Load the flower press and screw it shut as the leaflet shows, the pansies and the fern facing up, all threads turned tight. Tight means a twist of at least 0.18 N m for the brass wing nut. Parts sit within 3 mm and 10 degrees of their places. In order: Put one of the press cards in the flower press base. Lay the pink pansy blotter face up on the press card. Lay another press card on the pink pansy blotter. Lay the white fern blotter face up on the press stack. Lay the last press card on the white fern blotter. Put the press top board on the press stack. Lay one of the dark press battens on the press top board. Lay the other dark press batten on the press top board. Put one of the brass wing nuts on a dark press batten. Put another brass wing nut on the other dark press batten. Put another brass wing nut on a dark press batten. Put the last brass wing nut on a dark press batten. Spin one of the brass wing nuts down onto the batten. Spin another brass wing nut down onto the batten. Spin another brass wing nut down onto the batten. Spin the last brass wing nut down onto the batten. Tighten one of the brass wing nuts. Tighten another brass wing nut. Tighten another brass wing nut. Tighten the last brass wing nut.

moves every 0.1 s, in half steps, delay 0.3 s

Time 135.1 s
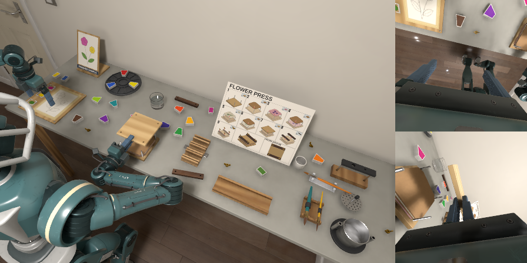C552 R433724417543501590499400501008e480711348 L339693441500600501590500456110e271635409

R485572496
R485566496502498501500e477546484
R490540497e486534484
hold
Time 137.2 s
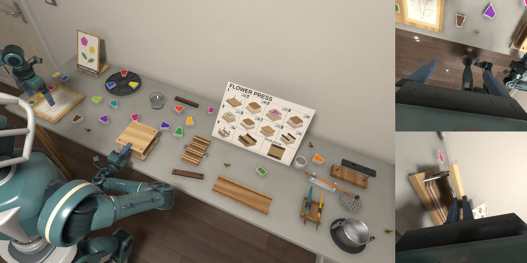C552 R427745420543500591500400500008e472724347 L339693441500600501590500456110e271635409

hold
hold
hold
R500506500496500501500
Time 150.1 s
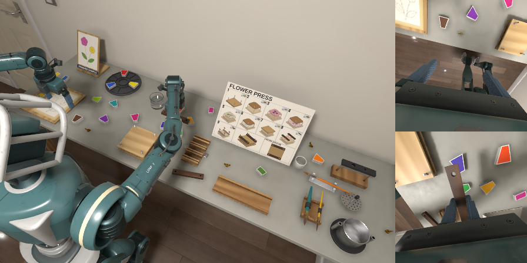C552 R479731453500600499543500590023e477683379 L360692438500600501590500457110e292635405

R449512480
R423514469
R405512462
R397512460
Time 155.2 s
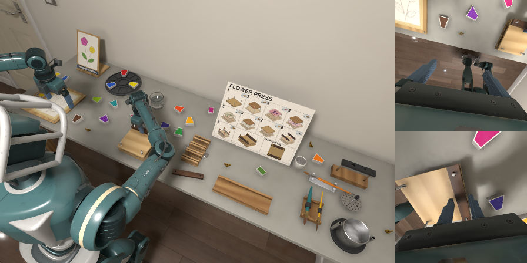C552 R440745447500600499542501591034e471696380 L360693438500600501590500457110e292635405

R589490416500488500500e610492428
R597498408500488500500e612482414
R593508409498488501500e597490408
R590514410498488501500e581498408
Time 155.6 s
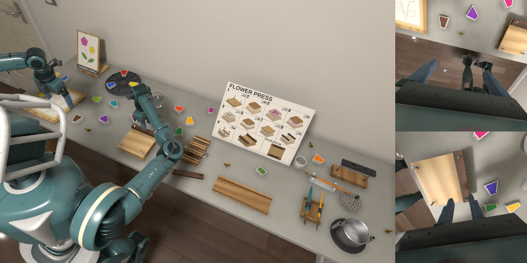C552 R450733437500600500537500593034e488693371 L360693438500600501590500457110e292635405

R587526416498488499500e570506403
R581534420500488500500
R576542427498490499500
R570548432498492499500
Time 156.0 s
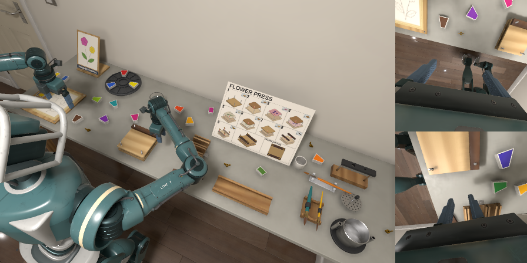C552 R469734418500600500529500596034e506692351 L360692438500600501590500457110e292635405

R567554435500492500500
R564554439500492500500
R553544450500492500500
R537532464
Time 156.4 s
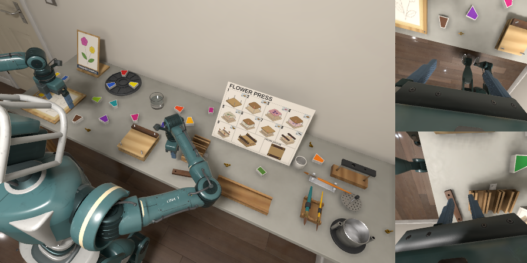C552 R484744403500600500522500598034e513694332 L360693438500600501590500457110e292635405

R520518480500498500500
hold
hold
hold
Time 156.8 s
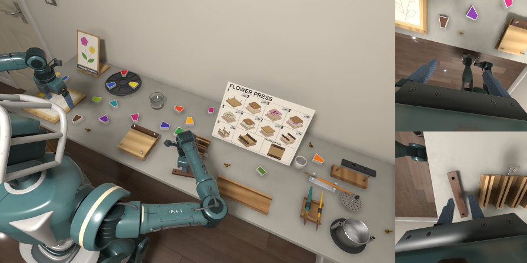C552 R494752393500600500518500598034e516695321 L360692438500600501590500457110e292635405

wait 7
R499500502
hold
hold
hold
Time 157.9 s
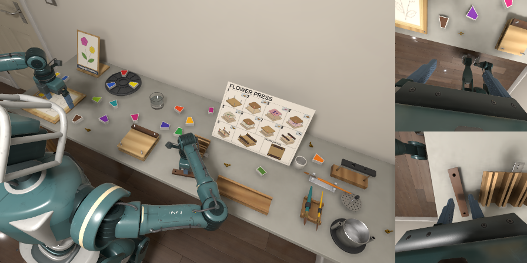C552 R494752393500600500518500598034e516695321 L360692438500600501590500457110e292635405

R505516495
R508532492
R508538492
R503532497
R500528500
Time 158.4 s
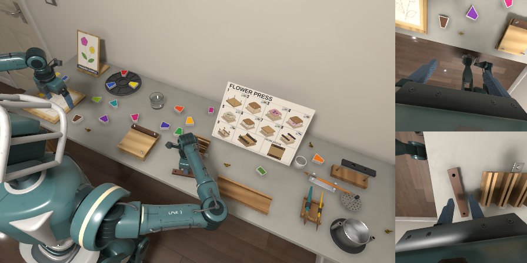C552 R495754392500600500517500598034e516696320 L360693438500600501590500457110e292635405

R500526500
R500518500
hold
hold
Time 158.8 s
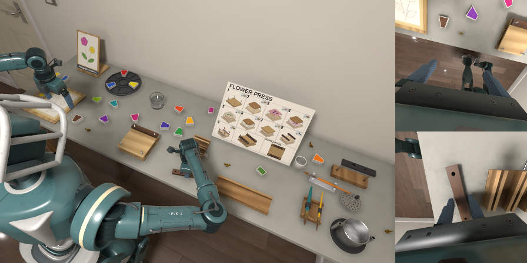C552 R495761392500600500518500598034e515698320 L360693438500600501590500457110e292635405

R500498500500500500466
hold
R500500500
hold
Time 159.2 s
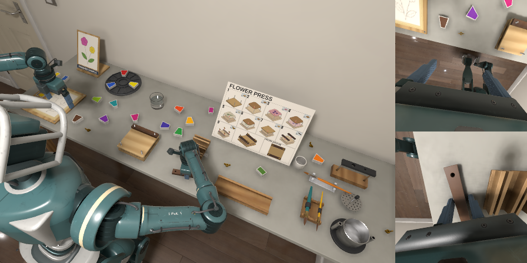C552 R495763392500600500518500598034e515698320 L360693438500600501590500457110e292635405

hold
hold
R498486499
R495468503
R478446513500502500500
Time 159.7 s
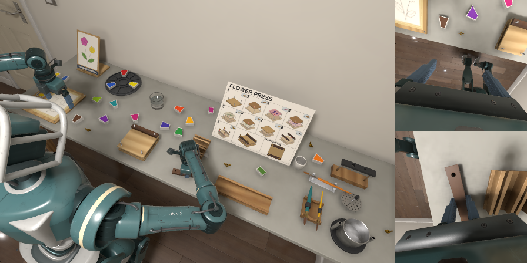C552 R495762392500600500518500598023e515698320 L360693438500600501590500457110e292635405

R457432522498504499500
R435424532498508499500e493482556
R421426539500510500500
R411432545500510500500
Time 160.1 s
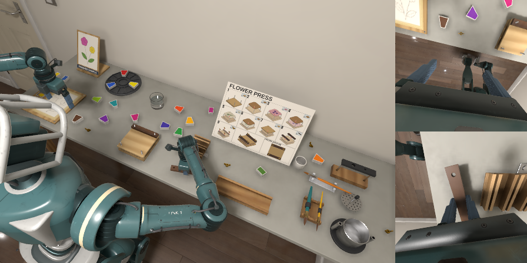C552 R491752394500600500519500598023e515696324 L360692438500600501590500457110e292635405

R409440546500510500500
R407452547500510500500
R404464551500512500500
R397478553500512500500e449478590
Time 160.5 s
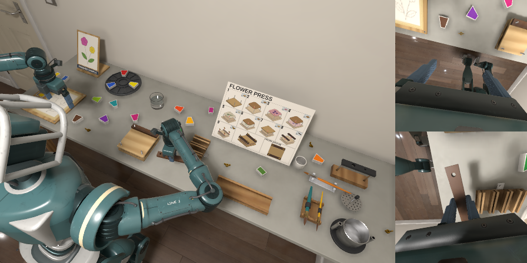C552 R473738403500600499526500597023e511694340 L360692438500600501590500457110e292635405

R394486554500512500500e441470590
R392494554502512501500e435480582
R395502552502512501500
R411520545502510501500
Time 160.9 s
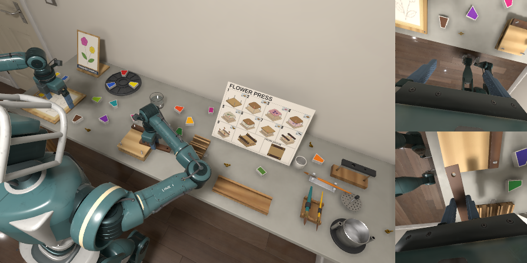C552 R452732414501600499534501594023e500690359 L360692438500600501590500457110e292635405

R435536534502508501500
R464546519
R488544507
R498530499499500502500
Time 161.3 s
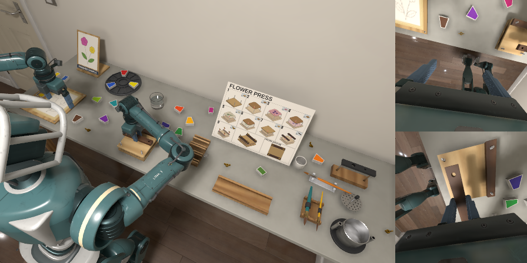C552 R434736424501600499541500591023e486691372 L360693438500600501590500457110e292635405

hold
hold
R502500501
hold
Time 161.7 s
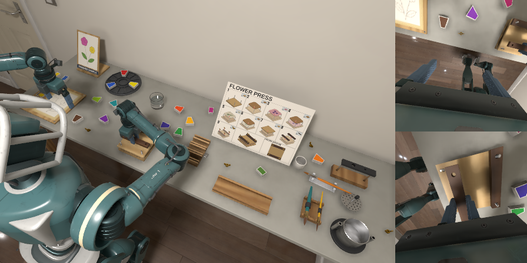C552 R432742425500600500542500591023e485694373 L360693438500600501590500457110e292635405

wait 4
R488500491
R479502480
R474502474
R478502475498500501500
R485504486
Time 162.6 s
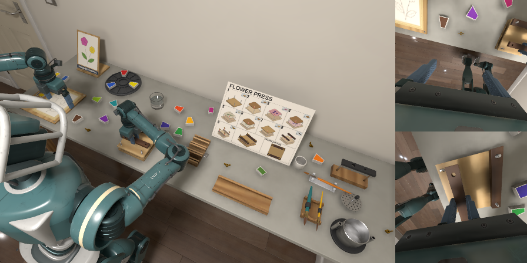C552 R430742424500600500542500591023e484695373 L360693438500600501590500457110e292635405

R493508494
R498512499
R500512500
R500510500
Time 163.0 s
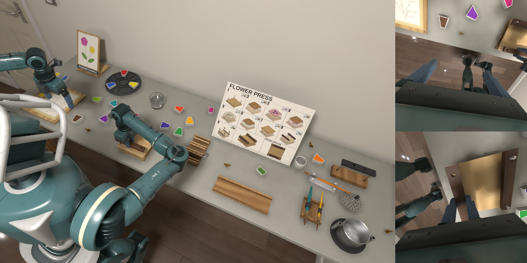C552 R427743420499600499542502591023e484696373 L360693438500600501590500457110e292635405

R502508501
hold
R500502500
hold
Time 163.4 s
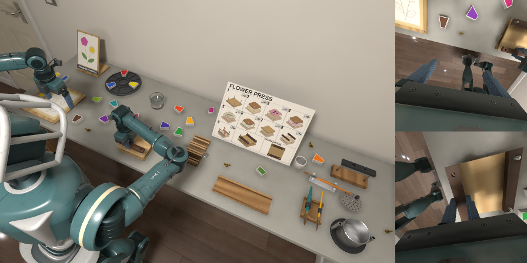C552 R426746420499600498542502591023e484697372 L360693438500600501590500457110e292635405

R500500500
R500500500
R500508500
R500518500
R500524500
R500524500500500500511
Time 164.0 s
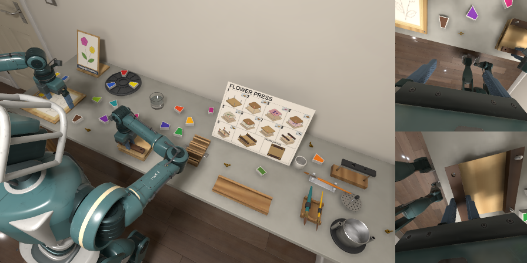C552 R426746420499600499542502591023e484697372 L360693438500600501590500457110e292635405

hold
hold
hold
R500500500
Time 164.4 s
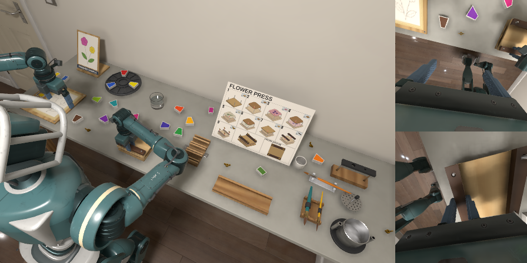C552 R426751420499600498542502591030e483700372 L360693438500600501590500457110e292635405

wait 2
R502480501
R504456499500500500488
R519430499e519460499
R539420494500498500500
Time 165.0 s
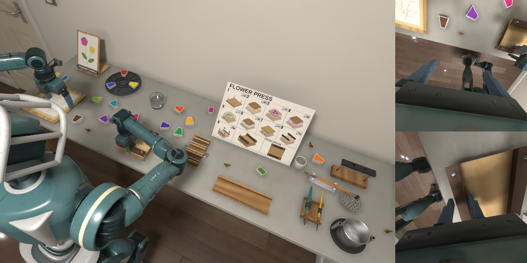C552 R426751420499600498542502591034e484699372 L360693438500600501590500457110e292635405

R570434492500494500500
R599460487500492500500
R618482486500490500500
R626494486500490500500
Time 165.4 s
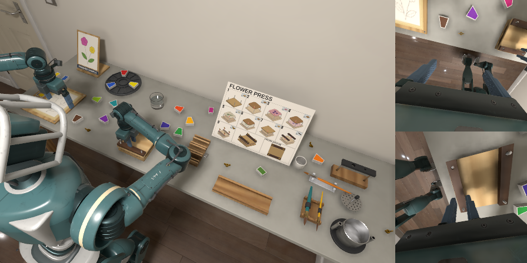C552 R432736419499600499541501591022e490691369 L360693438500600501590500457110e292635405

R628500487500490500500
R626502486500490500500
R628502485501490498500e542490437
R628500485501490498500e537484438
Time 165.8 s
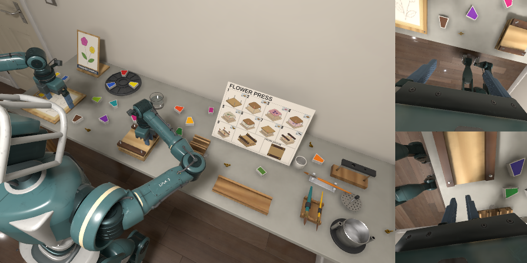C552 R457733416499600499535501594022e503690355 L360692438500600501590500457110e292635405

R628498487500490500500
R626500486500490500500
R626500486501490498500
R626502486501490498500
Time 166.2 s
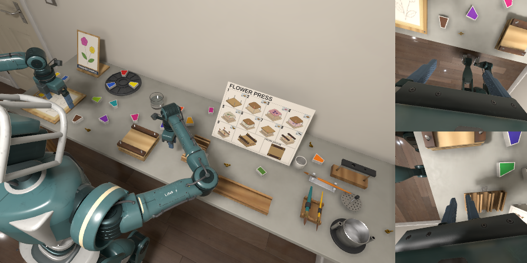C552 R484733413499600500527500596022e511687342 L360693438500600501590500457110e292635405

R622506487501490498500
R613512487501492498500
R600528490501492498500
R581544493
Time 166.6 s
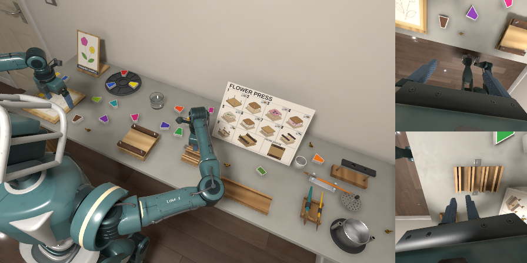C552 R511733409500600500521500598022e514686335 L360692438500600501590500457110e292635405

R562562494500494500500e498510501
R549572496
R532568498
R517552498501498498500
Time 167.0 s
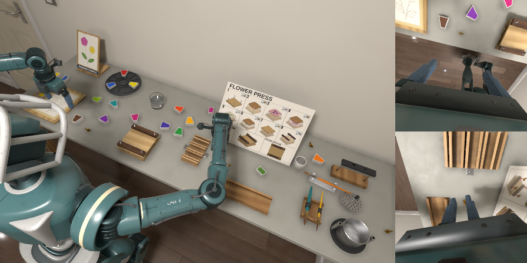C552 R531740407500600500516500599022e514688334 L360692438500600501590500457110e292635405

R508528500
hold
hold
hold
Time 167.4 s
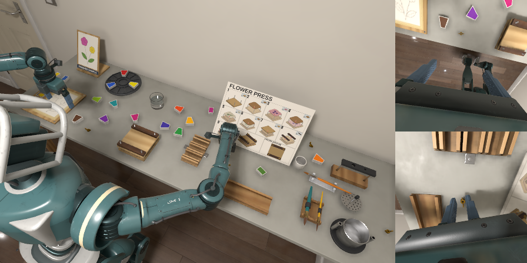C552 R537753406500600500514500599022e513692336 L360693438500600501590500457110e292635405

hold
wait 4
R513506497500504500500
R524514494500508500500
R531518494501510502500
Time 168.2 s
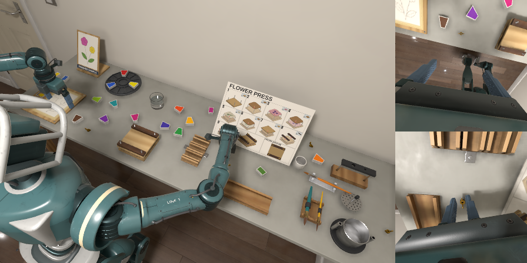C552 R537753406500600500514500599022e513692336 L360693438500600501590500457110e292635405

R529516493501508502500
R520518495
R507520498
R500528500
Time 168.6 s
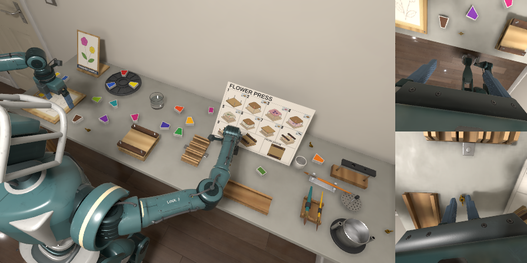C552 R542756405499600500519500598022e512693337 L360693438500600501590500457110e292635405

R499532502
R499528502
R500518500
hold
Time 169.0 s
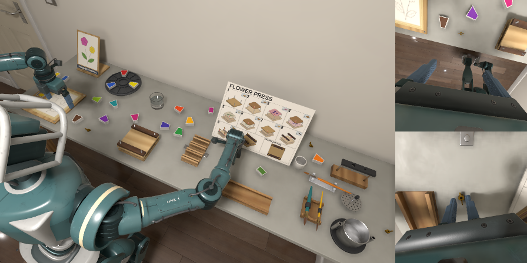C552 R543761405499600500520500598022e511695338 L360692438500600501590500457110e292635405

hold
hold
R501504498498502499500
R502502499499502498478
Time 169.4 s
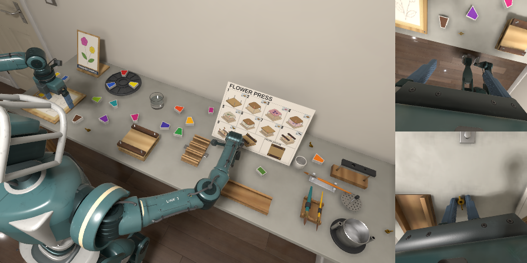C552 R543764405499600500520500598022e511696338 L360693438500600501590500457110e292635405

hold
hold
R500502500
hold
hold
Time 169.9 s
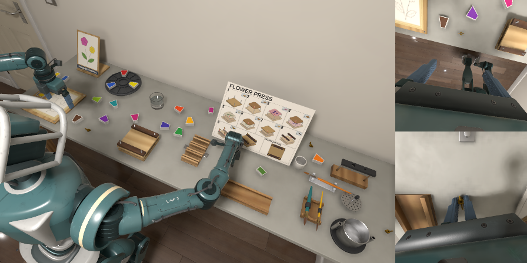C552 R544764405501600500521500598014e511696338 L360693438500600501590500457110e292635405

R500486500
R500464500
R500426500
R500400500
R500392500
R498410499e507456498
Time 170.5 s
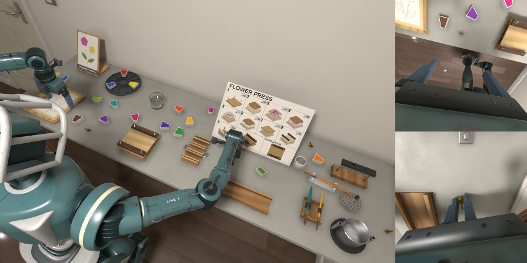C552 R544756405501600500521500598014e512693337 L360693438500600501590500457110e292635405

R498446499e504468499
R500482500e500492500
hold
hold
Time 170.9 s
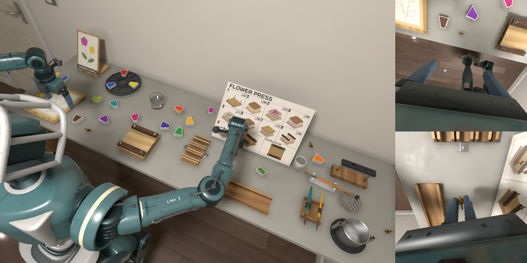C552 R543738405501600500521500598014e514685336 L360692438500600501590500457110e292635405

R500500500 B501500500
B505496500
B511488500
B518479501
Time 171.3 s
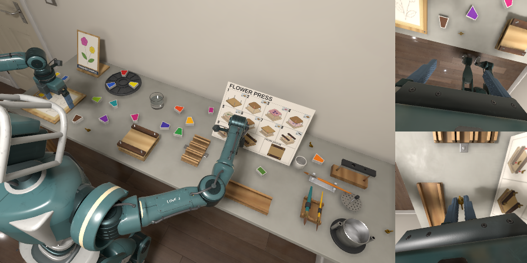C552 R544737405500600500521500598014e514685336 L360692438500600501590500457110e292635405

B524473501
B527470501
B527470500
B523474500
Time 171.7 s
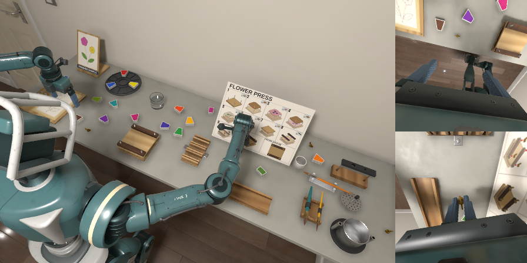C552 R553737408501600500521500598014e523685339 L369692440501600501590500457110e301635408

B517481500
B510489501
hold
hold
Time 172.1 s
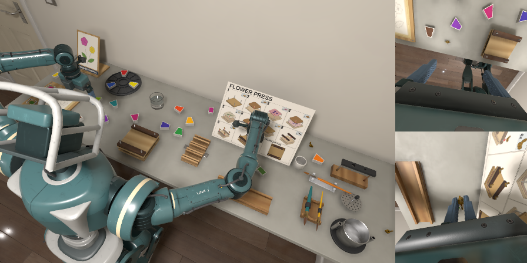C552 R568738412500600500521500598014e537685344 L384692445500600501590500457110e315635412

hold
hold
hold
hold
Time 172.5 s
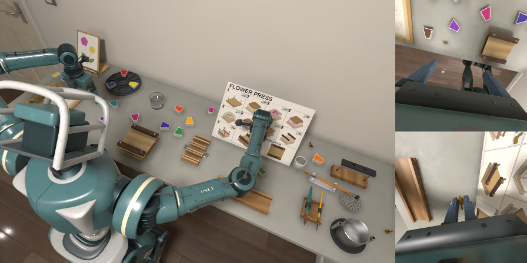C552 R568737413501600500520500598014e539685344 L384692445500600501590500457110e316635412

hold
L493524502500516500460
L484554506500536500460
L475588510500558500460
L468610510500574500460
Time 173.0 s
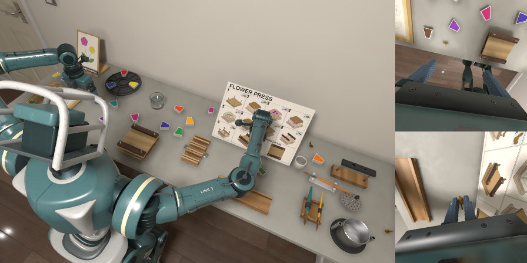C552 R568738413500600500520500598014e539685344 L384693445500600501590500456109e316636413

L464622511498582499460
L464622511500584500460
L464622511500584500460
L466616510499580502463
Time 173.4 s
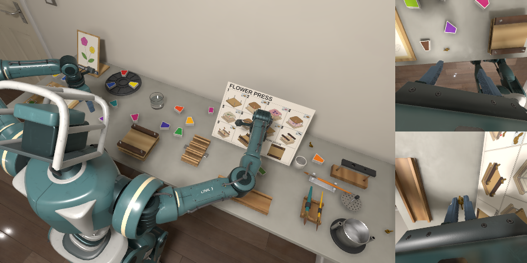C552 R568738413500600500520500598014e539685344 L379712447501600500562500421072e310648416

L466612512499578502500
L468602510500572500500
L475580508501556498500e499534510
L482556506500540500500
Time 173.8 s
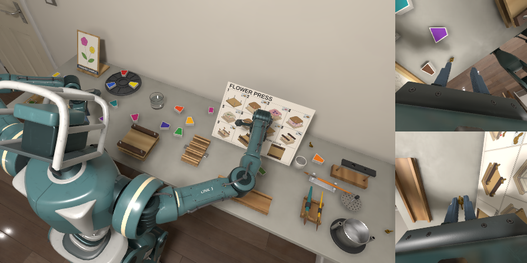C552 R568738413501600500520500598014e539685344 L372738450500600500507500400036e308658420

L491528504502522501500
hold
hold
hold
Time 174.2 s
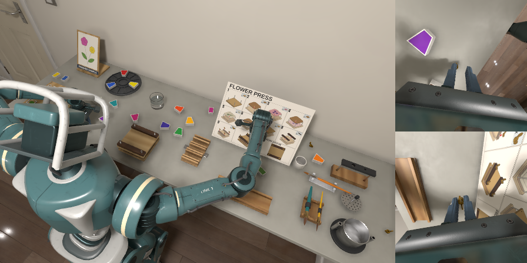C552 R568737413501600500520500598014e539685344 L367753452500600499470499405022e309662421

hold
hold
hold
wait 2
L490508514500498500500
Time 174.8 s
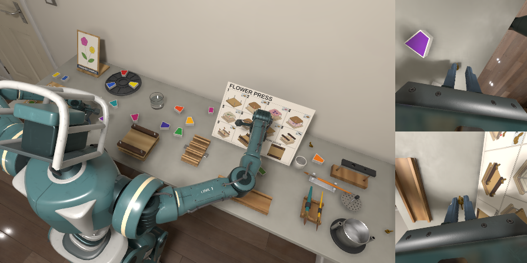C552 R568738413500600500520500598014e539685344 L367753452500600500469500405022e308662421

L483518526498496499500
L486522521498496499500
L495522509
L500528500e513496512
L500532500e521488516
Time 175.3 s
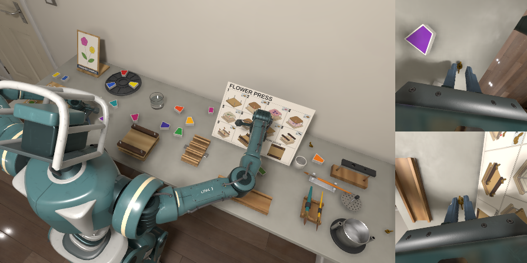C552 R568738413501600500520500598014e539685344 L365756456500600499471499404022e309663422

L500526500
L500516500
L498514499
hold
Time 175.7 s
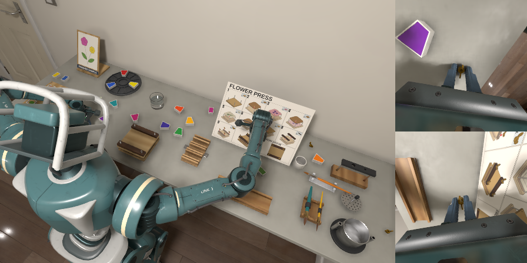C552 R568738413500600500520500598014e539685344 L365762456500600500471500404022e313662425

hold
L498506499
L498500499499500502479
L500498500
hold
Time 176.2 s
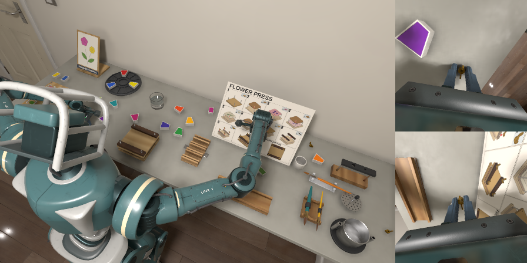C552 R568738413500600500520500598014e539685344 L365762456501600500471500404022e313662425

hold
hold
hold
R461502508500494500500 L500488500
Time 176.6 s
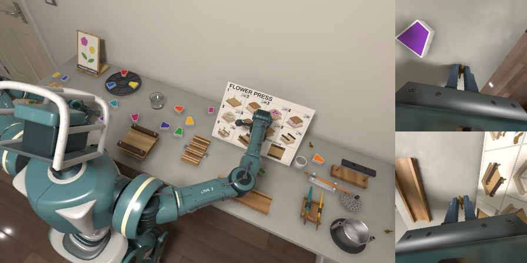C552 R568738413500600500520500598014e539685344 L365761456500600500471500404014e313662425

R419502517500490500500 L498472499500496500500
R389502522500486500500 L492450498499482498500
R380500524500484500500 L483432495498464499500
R373500524499484502500e494504515 L473418493500444500500
R373500524499484502500e491500527 L467414491499430502500
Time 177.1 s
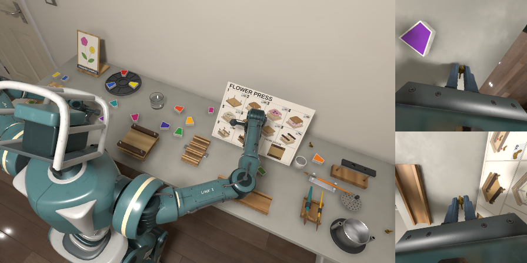C552 R557738415501600500516500599014e539687343 L364757456500600500473500404014e310661422

R373500524500484500500 L469424492499432502500
R373502524500482500500 L475440493499444502500
R373502526499482502500 L486464496500468500500
R375500526499484502500
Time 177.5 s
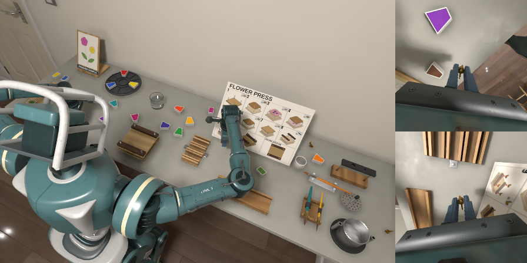C552 R531738421501600500504500600014e537688347 L358740454501600500515500401014e299665411

R373500526500484500500 L498500499499498502500
R373500524500484500500
R373500524500484500500e451498568
R375500526499484502500
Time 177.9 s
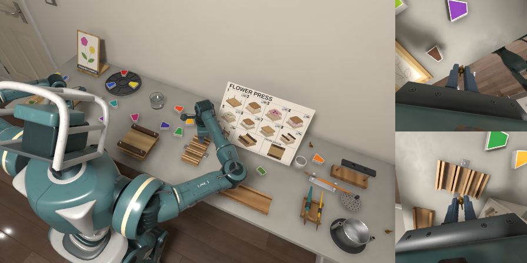C552 R504738426500600500491500600014e531690359 L356734454500600500534500406014e297668408

R375500526499482502500
R373502524500482500500
R380508524502484501500
R390516522502486501500
